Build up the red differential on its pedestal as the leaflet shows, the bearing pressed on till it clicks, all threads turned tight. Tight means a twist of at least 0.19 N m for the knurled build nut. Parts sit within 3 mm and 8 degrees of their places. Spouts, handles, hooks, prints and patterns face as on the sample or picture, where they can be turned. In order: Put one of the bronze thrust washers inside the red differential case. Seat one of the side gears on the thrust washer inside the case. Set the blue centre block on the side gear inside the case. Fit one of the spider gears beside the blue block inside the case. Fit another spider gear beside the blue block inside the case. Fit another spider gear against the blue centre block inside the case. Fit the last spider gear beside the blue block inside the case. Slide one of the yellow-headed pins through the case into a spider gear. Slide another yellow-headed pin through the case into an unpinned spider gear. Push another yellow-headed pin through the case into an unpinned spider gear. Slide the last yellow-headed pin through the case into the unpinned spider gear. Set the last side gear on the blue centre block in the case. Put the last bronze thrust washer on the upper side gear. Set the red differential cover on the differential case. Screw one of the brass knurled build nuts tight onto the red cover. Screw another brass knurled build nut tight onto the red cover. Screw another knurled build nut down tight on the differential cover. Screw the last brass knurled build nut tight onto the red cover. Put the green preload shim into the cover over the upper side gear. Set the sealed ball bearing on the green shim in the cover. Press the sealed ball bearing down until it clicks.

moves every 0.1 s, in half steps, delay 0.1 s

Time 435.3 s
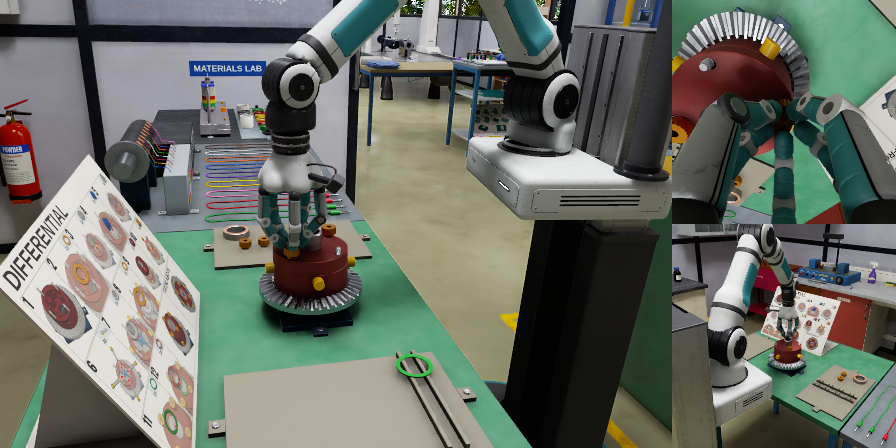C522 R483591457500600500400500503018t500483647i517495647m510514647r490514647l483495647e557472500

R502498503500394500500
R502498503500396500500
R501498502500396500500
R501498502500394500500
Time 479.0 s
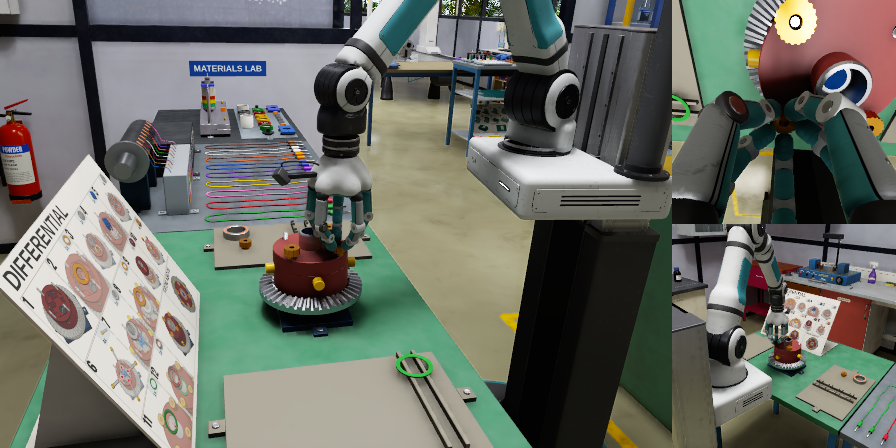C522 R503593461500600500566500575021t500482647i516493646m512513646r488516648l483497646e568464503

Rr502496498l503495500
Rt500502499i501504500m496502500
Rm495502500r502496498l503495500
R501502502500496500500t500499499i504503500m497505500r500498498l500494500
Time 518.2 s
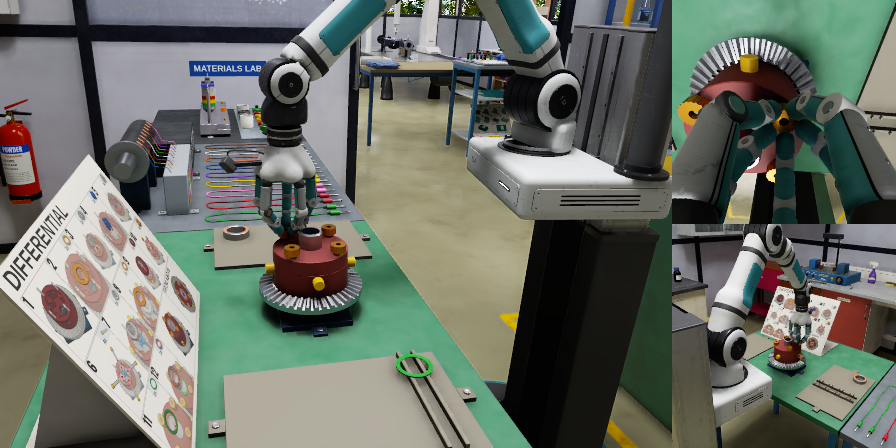C522 R479593476500600500566500575020t500483646i517493647m512514647r490516647l483500647e556470507

R502504503500550500500m497501500l502494500
Rt500501500i500504499r498496499
Rm496501500l502493500
Rl503493500
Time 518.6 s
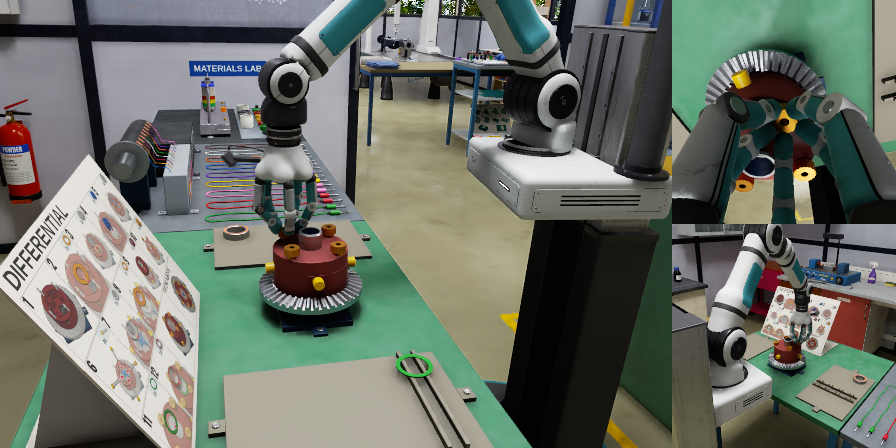C522 R479593476500600500586500552021t500482647i517494647m512514647r489515648l483497647e556470507

R502502503500498500500t500498500i502502500m498503500r498499499l500492500
R502494503499488498500t500494499i505500499m500506499r496502498l496493499
R502490503500468497500t500493499i506500499m500507499r497503498l495494498
R501492502499440496500i504498500m502505499r499504499l495499499
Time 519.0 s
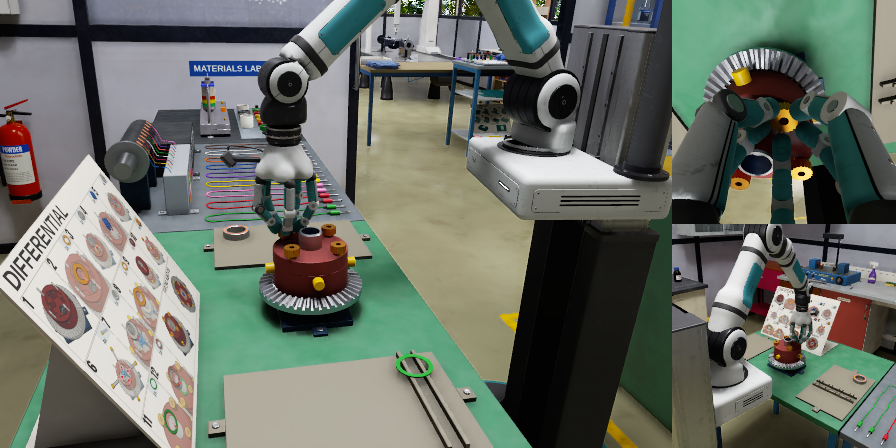C522 R479592477501600500582499557025t500479646i520496646m511517646r486515646l482489646e556470507

R501494502498416494500t500499500i501498501m503501500r500503501l497503500
R501498502497404492500i500498501r501502501l499504501
R501498502495400494500m501498501l500503501
R501498502494400492500
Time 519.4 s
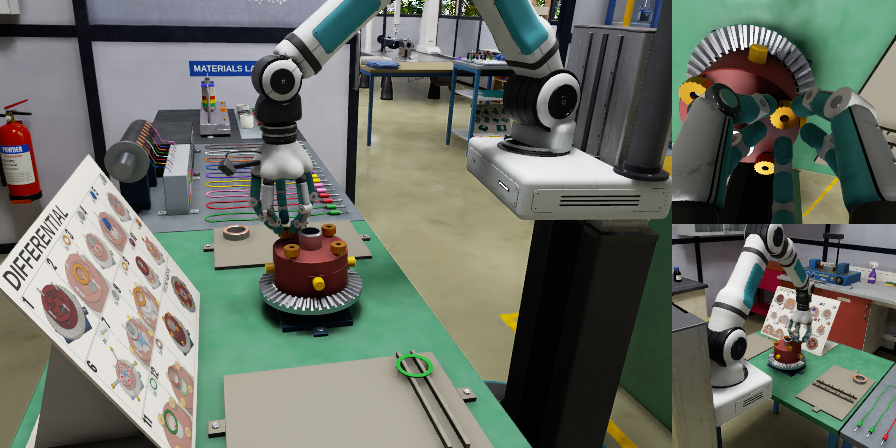C522 R479592476505600500533498594031t500476646i522493647m513520646r486519646l478491646e554471507

R500498503492400493500l500501500
R500498503491400492500
R500498503490400493500
R501500502488400491500
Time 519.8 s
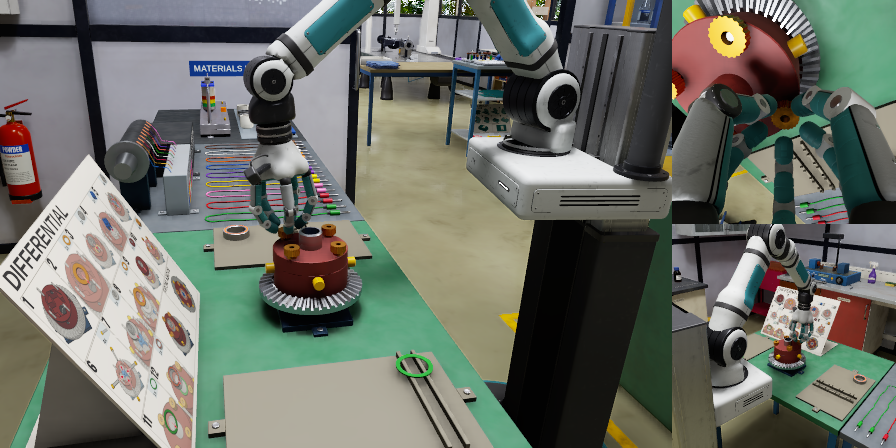C522 R479591476511599501461503592030t500476646i522493647m513519647r486519646l478493647e552473507

R502500503487400492500
R500498503487402492500
R501498502487412492500
R501500502488428494500
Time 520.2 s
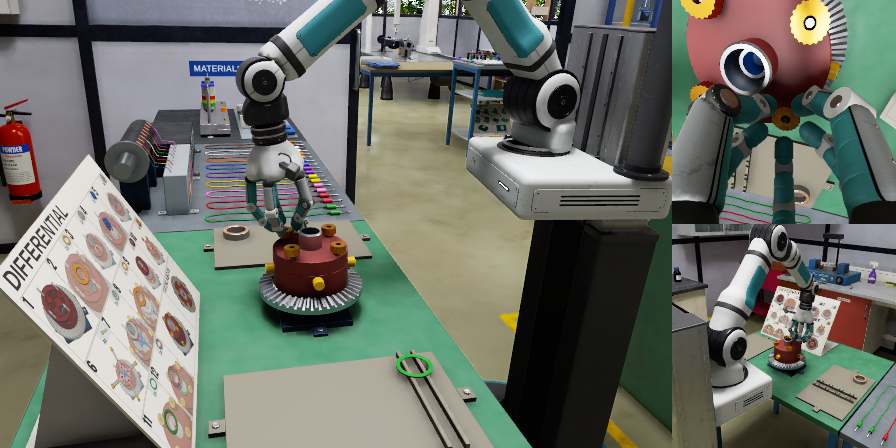C522 R479592477516599501411514543030t500476646i522493647m513518647r486519646l478493647e550474506

R501500502489444496500
R501500502492454496500
R501500502493460498500
R501500502493462498500
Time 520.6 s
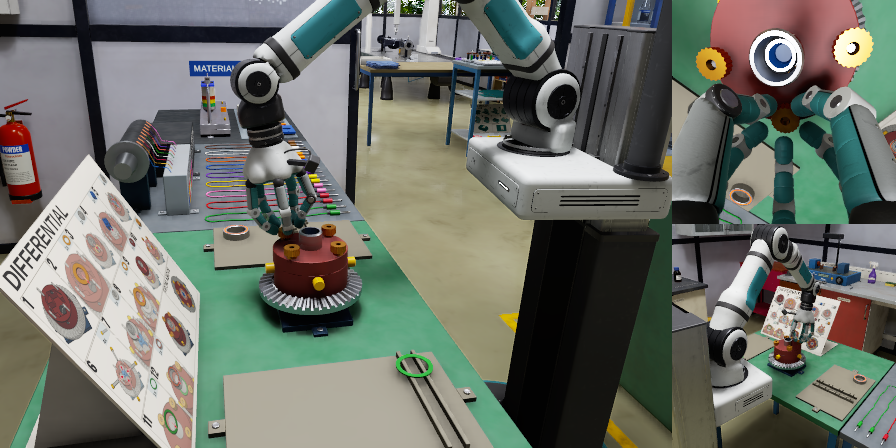C522 R479592476519598501402519503030t500476646i522493647m513518647r486519646l478493647e548476506

R502504503493470498500
R502514503496482498500
R502518503497492500500
hold
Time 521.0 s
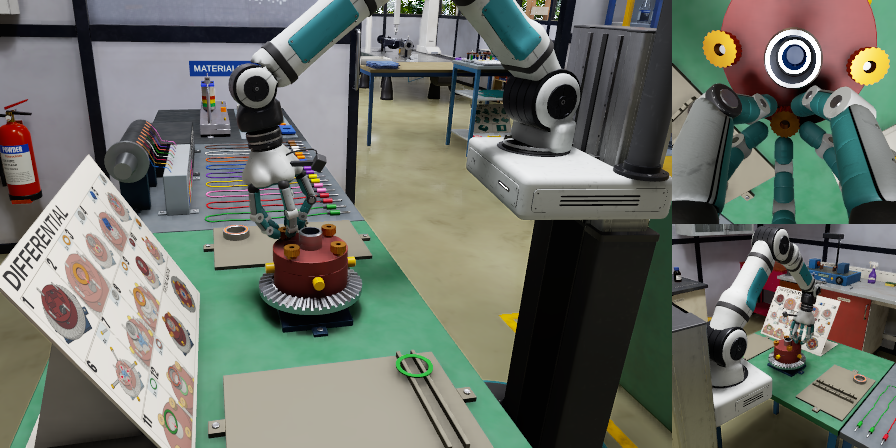C522 R479594477520598501403520484030t500476646i522493647m513518647r486519646l478493647e547477506

R503500500500500500500t500502500i497501500m498497500r502498500l503501500
Rt500504500i495501500m497495500r503497500l504502500
R501498502t500504500m497495500r503496500l505502500
Rt500504500i495501500m499499499r500499500l505502500
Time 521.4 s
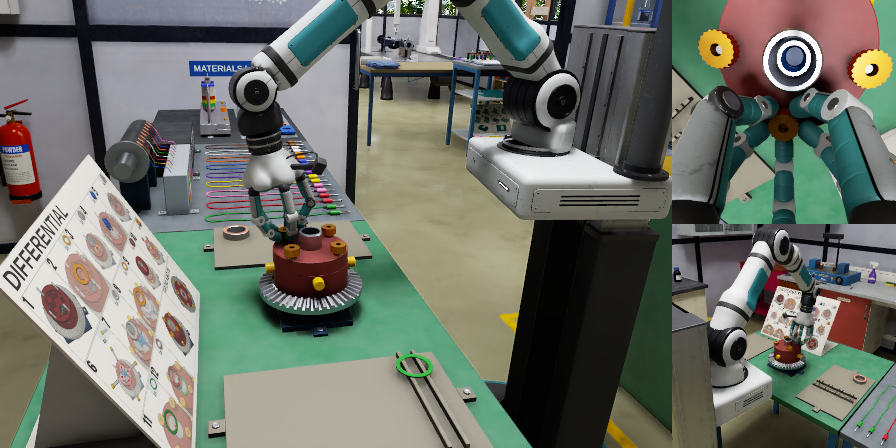C522 R479595476520598501403520484026t500479646i520494647m512516647r487517647l480493647e547478506

Rt500503499i495502498m496494497r503496498l505502498
Rt500513493i480507488m486482487r512484489l519507488
Rt500522485i468510476m479472475r520473477l531510476
Rt500526482i464511470m477469469r522470471l535512470
Ri465511471m477470470r521471473l534512471
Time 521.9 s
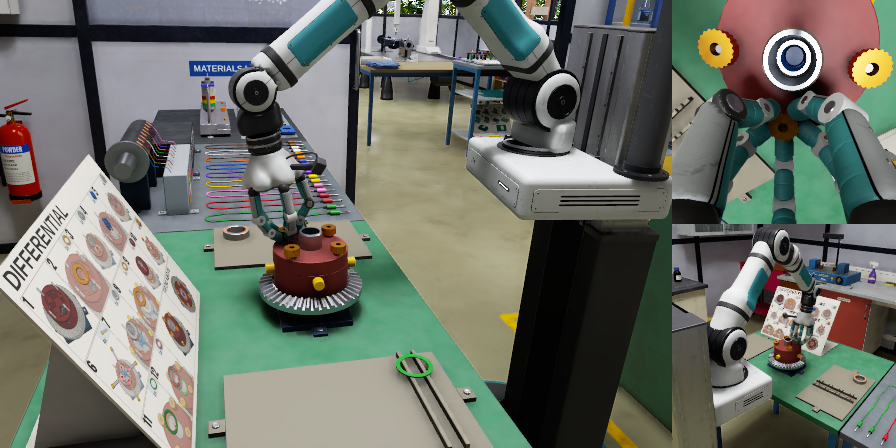C522 R479595476520598501403520484021t500481646i517495646m511514647r489515646l483494646e547478506

Rm477470471r519471474
R502496503500508500500
R502496503500524500500
R502496503500536500500
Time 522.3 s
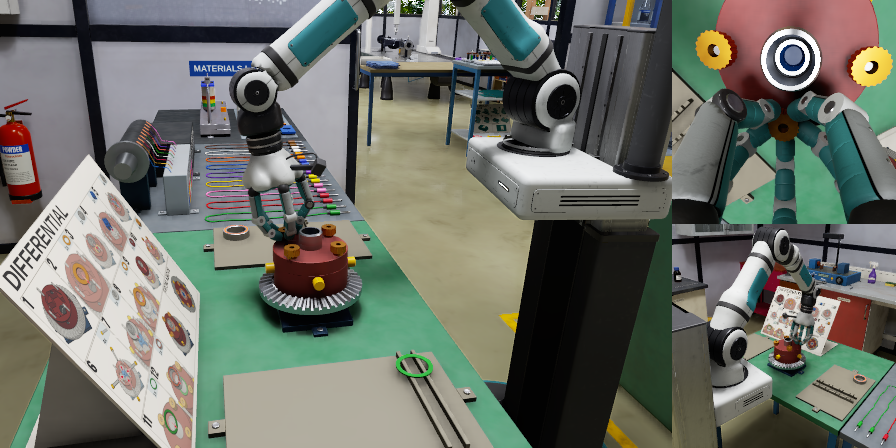C522 R479595476520598500403520488020t500482646i517495646m511514646r491516645l483494646e547477506

R502496503500540500500
R502496503500540500500m475472471r517470474l534509473
R502496503499540498500i466514471m473473471l535506473
R501496502499540498500i467516471m471475471r515469475l535503474
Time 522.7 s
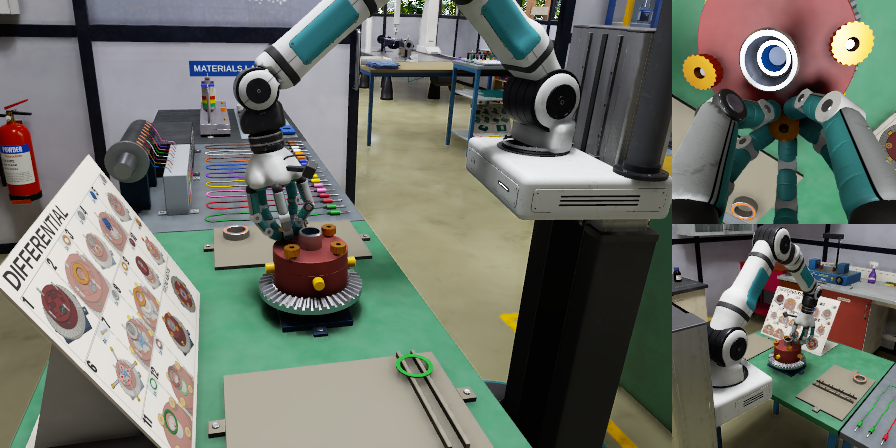C522 R479595477519598495403519516020t500482645i516491646m515511646r493517645l483499645e547476507

R501496502500540500500i467517471m470476471r513468475l535501474
R501494502500534500500i468519471m469477471r512468476l535499474
hold
Ri468520471m468478471r511467476l536497474
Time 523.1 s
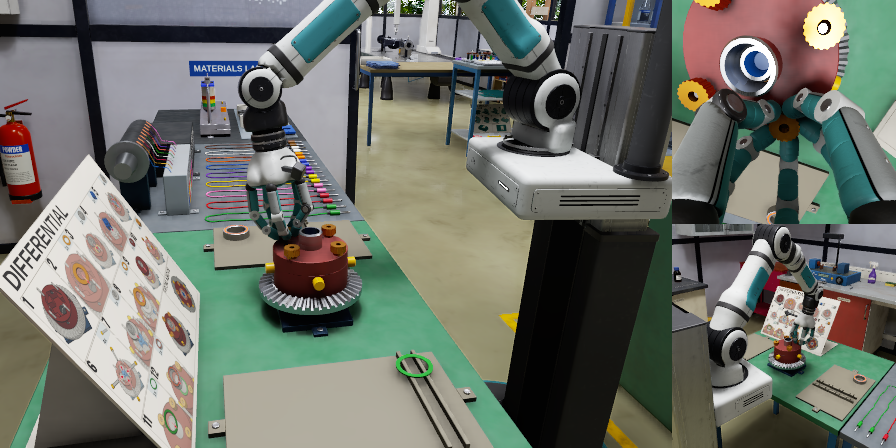C522 R479595477517598490410520540020t500482645i516490646m515510646r494517644l483499645e548475509

hold
Rt501524483i468521470m467478471r510467476l536496474
R501494502500508500500
R501496502500518500500t501525483i469522470m466479471r510467476l537495473
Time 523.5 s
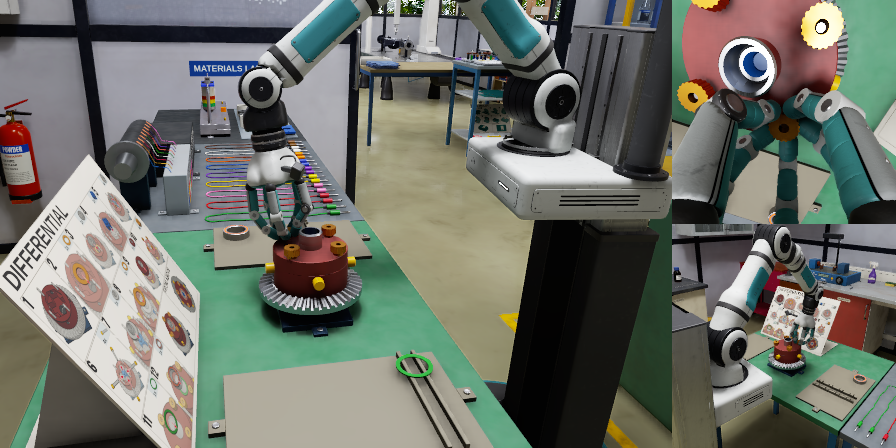C522 R479595477517598490411519540020t500482645i516491646m515511646r493516645l483498645e548475509

R501496502499526498500
R502494503499530498500
R502494503500526500500t501525483i469523470m466479471r510466476l537494473
R501496502500516500500
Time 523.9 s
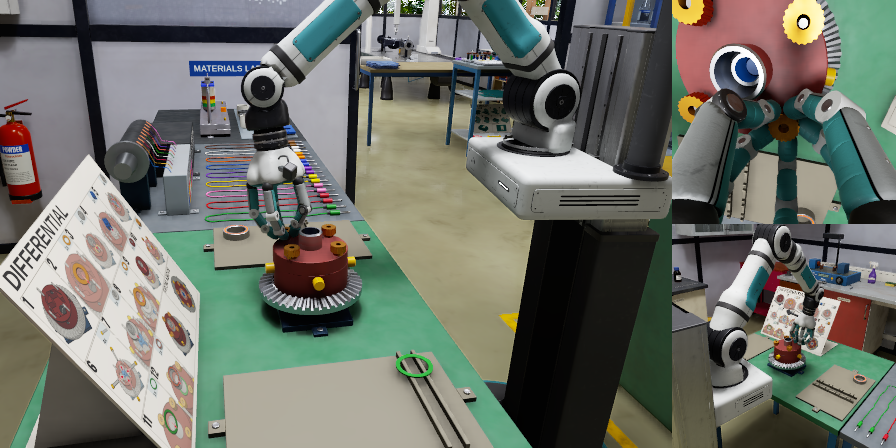C522 R479595477515598487419520555020t500482645i516491646m514511646r493516645l483497645e549475509

Rt501525483i469524470m465480471r509466476l538492473
Rt501525483r509466475
Rt501525482m464480470l538492472
Rt501515491i479512484m479484484r506479488l524500485
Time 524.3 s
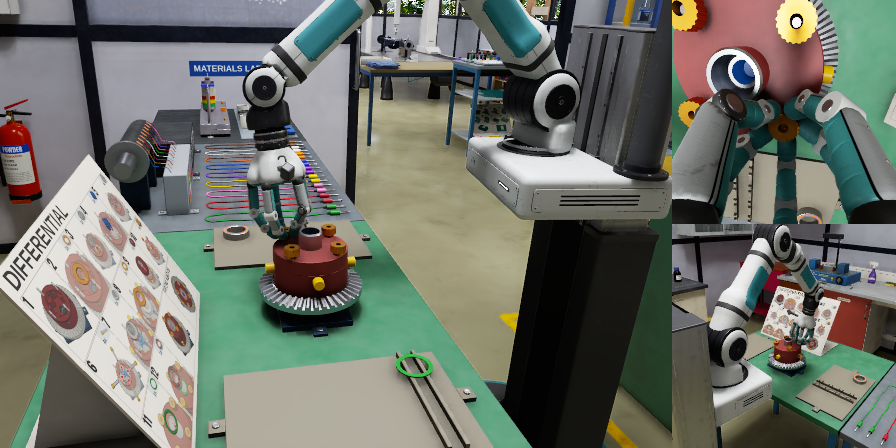C522 R479595477515598487420519557020t500482645i516492646m514512646r492516645l483496645e549474510

Rt500501499i498501499m498498499r501498499l503500499
Rt500499500i501500500m501500500r500501500l500501500
Ri501501500m500501500l500499500
Rt500500499
